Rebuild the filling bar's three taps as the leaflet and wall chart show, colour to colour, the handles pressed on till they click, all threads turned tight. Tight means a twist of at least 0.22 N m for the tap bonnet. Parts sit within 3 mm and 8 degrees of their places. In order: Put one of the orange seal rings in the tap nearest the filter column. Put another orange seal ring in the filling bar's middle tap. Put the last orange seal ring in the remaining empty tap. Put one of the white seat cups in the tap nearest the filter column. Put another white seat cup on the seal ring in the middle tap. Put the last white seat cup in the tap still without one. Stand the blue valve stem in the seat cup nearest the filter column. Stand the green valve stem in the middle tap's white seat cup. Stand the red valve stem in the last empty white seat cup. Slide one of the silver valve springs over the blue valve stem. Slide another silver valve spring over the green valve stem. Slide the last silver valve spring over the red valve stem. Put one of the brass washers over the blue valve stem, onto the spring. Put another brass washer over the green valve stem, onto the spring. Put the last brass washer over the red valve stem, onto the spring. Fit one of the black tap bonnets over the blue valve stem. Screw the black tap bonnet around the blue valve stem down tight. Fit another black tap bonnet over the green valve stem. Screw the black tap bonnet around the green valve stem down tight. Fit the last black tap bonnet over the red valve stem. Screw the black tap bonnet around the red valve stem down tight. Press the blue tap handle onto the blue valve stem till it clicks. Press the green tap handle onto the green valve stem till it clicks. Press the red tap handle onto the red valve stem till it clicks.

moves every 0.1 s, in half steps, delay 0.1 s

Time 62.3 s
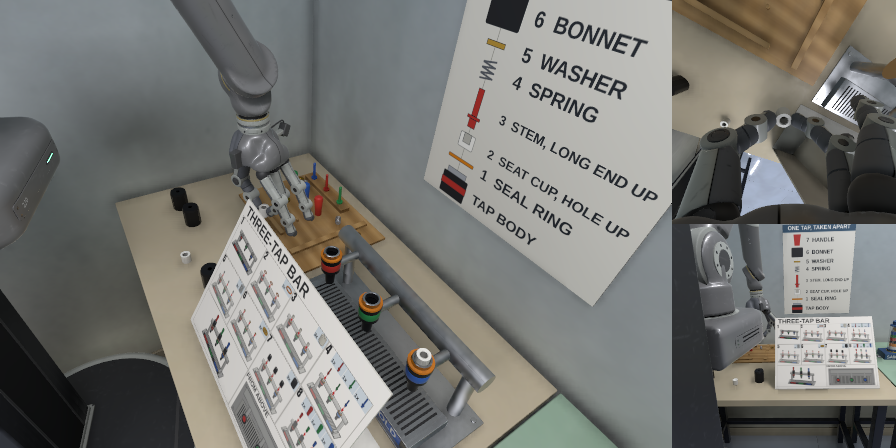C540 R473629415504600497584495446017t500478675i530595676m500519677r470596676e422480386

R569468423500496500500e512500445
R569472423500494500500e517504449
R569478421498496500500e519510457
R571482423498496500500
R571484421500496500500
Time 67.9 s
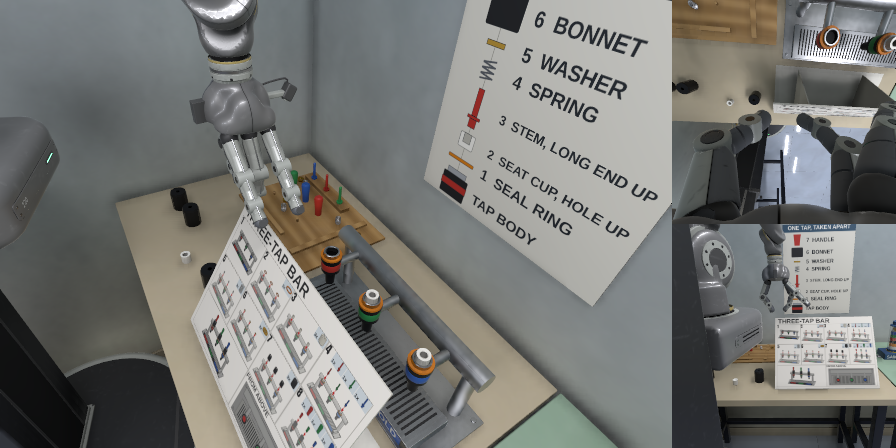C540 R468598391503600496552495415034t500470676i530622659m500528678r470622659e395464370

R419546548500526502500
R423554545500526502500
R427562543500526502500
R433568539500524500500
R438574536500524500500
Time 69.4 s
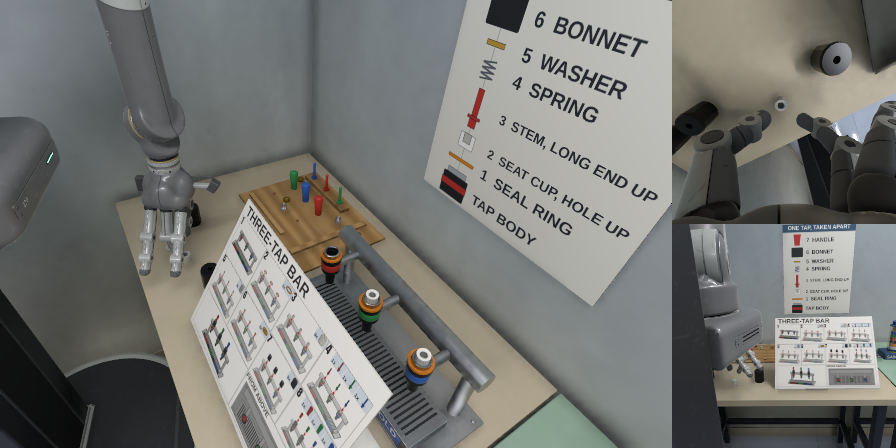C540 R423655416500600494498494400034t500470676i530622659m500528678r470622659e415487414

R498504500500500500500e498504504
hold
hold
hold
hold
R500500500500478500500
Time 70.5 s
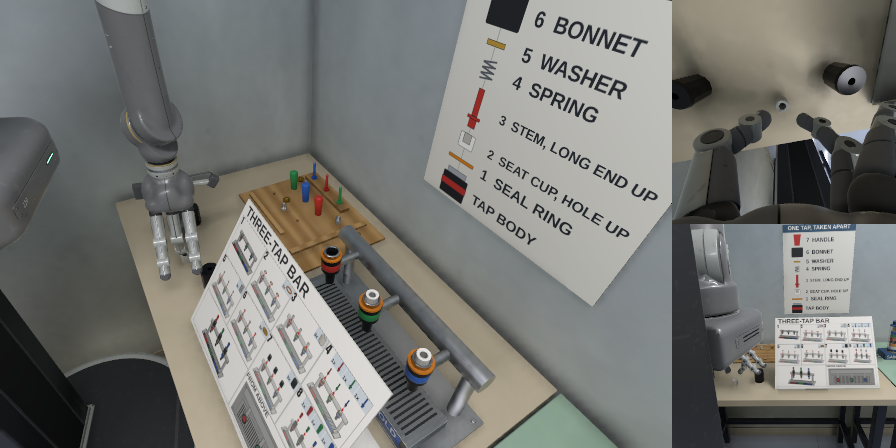C540 R423656416501600496536496407034t500470676i530622659m500528678r470622659e414489417

R500500498500442500500
R500500498500442500500
R500500500500442500500
R500500500500442498500
R500500500500442498500e474504528
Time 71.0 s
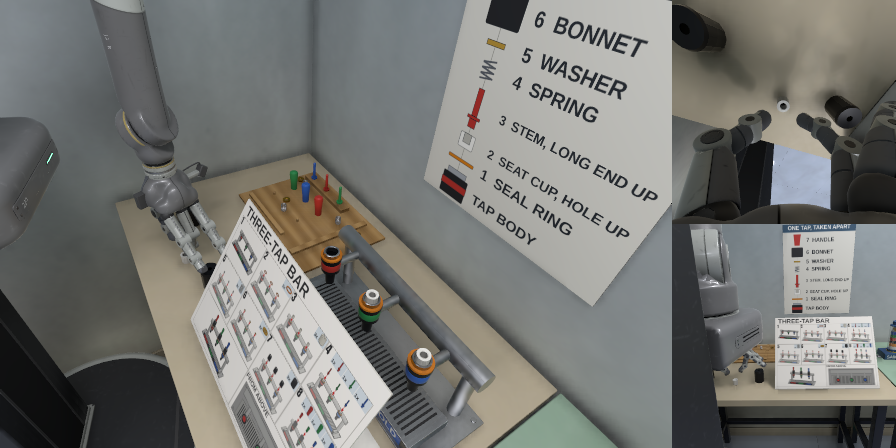C540 R423657416503600498581496441034t500470676i530622659m500528678r470622659e412489419

R500500500500442498500
R500500500500442498500
R500500500500444498500e468508530
R500500500500450498500
R500500500498458498500
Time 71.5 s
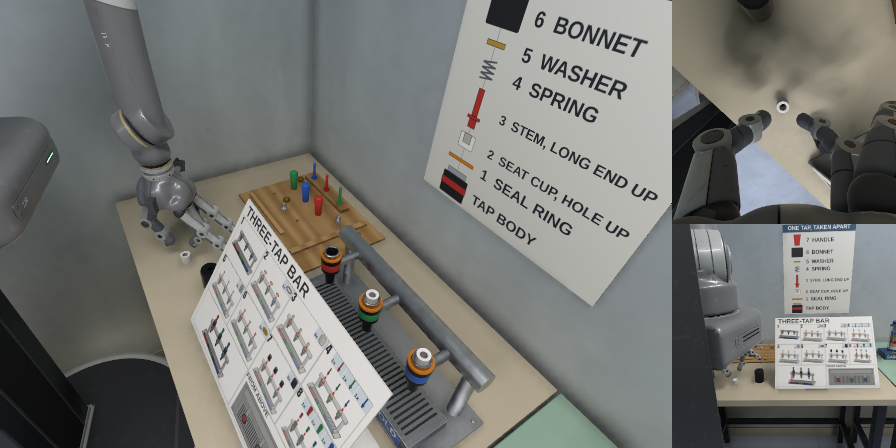C540 R423657416505600500600495495034t500470676i530622659m500528678r470622659e405490426

R500500500498476498500
hold
R500500498500500500500
hold
hold
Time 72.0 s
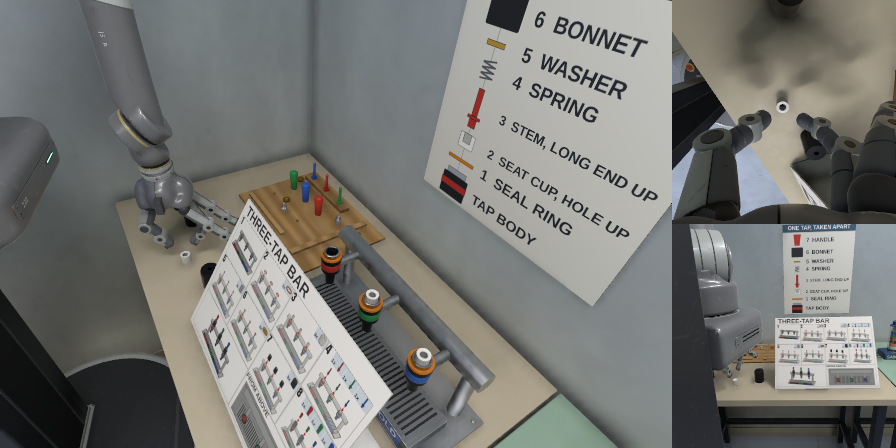C540 R423657416506600501599494515034t500470676i530622659m500528678r470622659e401491429

hold
R502516500e496522524
R504534500e495542544
R502542500
R500540500
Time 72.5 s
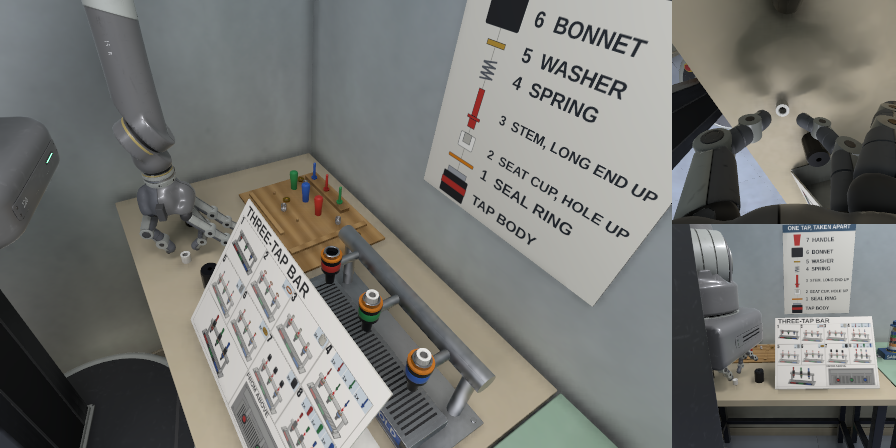C540 R424662416505600500599495515034t500470676i530622659m500528678r470622659e401496434

R500530500
R500520500502500500500
hold
hold
hold
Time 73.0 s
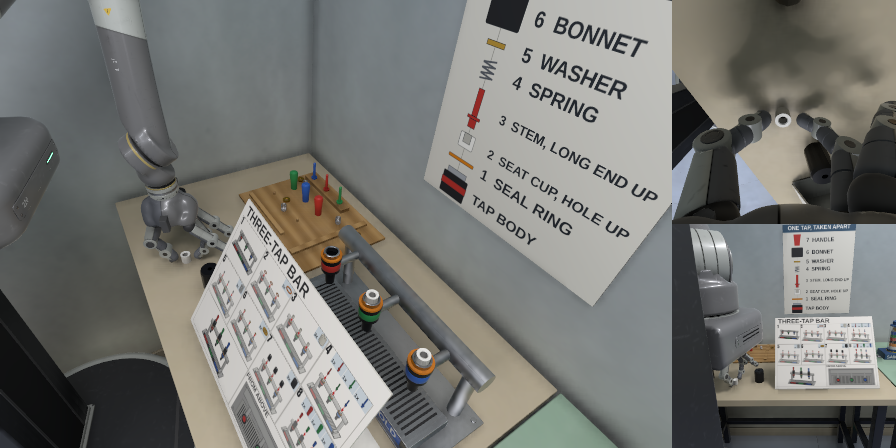C540 R424668416505600501599494515034t500470676i530622659m500528678r470622659e402505441

R500500500t500504500i500503498m500496500r500503497
Rt500511500m500489500
Rt500502499i500501499m500496499r500502498
Rt500502500i500501499m500498500r500503497
Rt500504500m500496500
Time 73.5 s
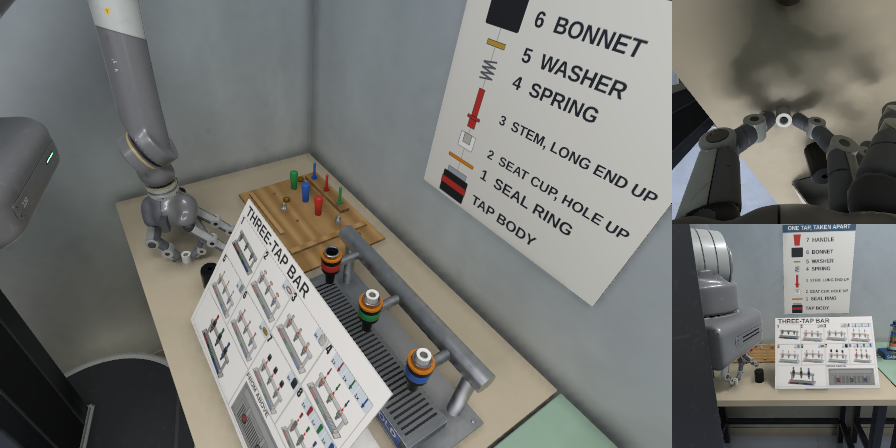C540 R424668416506600501599494515022t500476675i530624657m500521677r470621660e402505441

Rt500504501m500497501
Rt500504500m500496500
Rt500500499m500498499
Rt500503498i500497502m500493497r500502498
Rt500506498i500493506m500489496r500498501
Rt500507498i500492506m500489496r500494504
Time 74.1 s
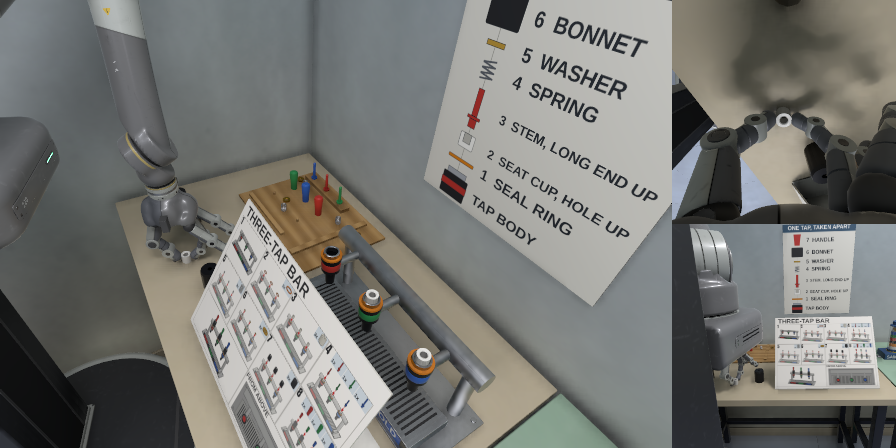C540 R424668416506600501599494515018t500478675i530623658m500519678r470620661e402505441

Rt500507498i500492506r500494505
Rt500507498i500492506r500496503
Ri500492505r500498501
Ri500492505r500499501
R500498500i500492505
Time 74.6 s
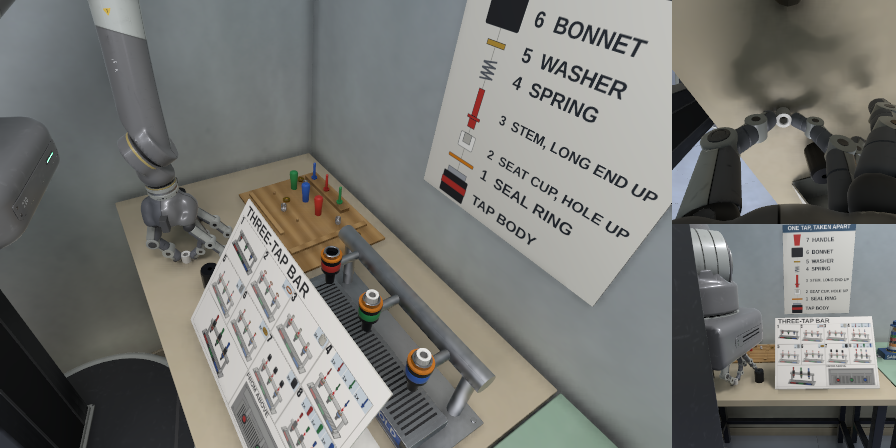C540 R424668416506600501599494515017t500478675i530612667m500518677r470609670e402505441

R500482500i500492505r500502499
R502464500i500492505
R512446501i500491504e506434441
R520436501
R522446500
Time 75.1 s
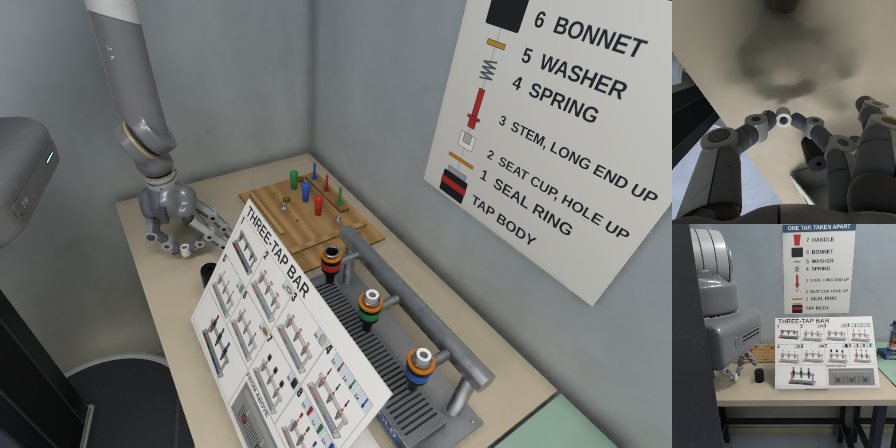C540 R425660417506600501599494515017t500478675i530599674m500518677r470608671e402496433

R518468501e527460432
R514482501e521478454
R510486503500498502500e518484465
R510486501i500499501e514486469
R514486499500500500500e504488478
